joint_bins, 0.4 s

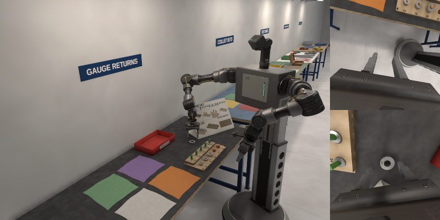R joints 79 55 -122 111 -53 -19 94, 383 -384 74, 0 1 -100, 73 -68 -1, 70. L joints 99 44 -123 111 -43 -1 85, 502 232 213, 12 -32 -94, -94 -35 0, 42. Torso joints 925. Base. Camera 1478 1082 985, -47 -81 -34, -86 51 -5

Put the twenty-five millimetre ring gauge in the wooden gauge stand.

125 132 128 123 132 129 119 163 128 128 128 128 128 128 129 98 128 128 128 128
